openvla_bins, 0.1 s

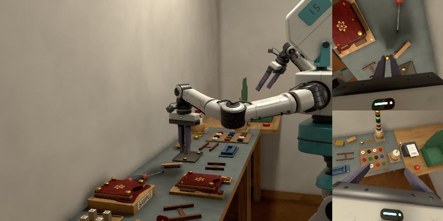R 561 -133 1992, -40 77 50, 66 -14 74, 128. L 82 174 1500, 3 99 17, -80 -7 60, 17. Base. Camera 1338, -4 -99 -16

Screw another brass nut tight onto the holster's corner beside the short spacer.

128 128 128 128 128 128 255 125 131 109 127 101 123 13 128 128 128
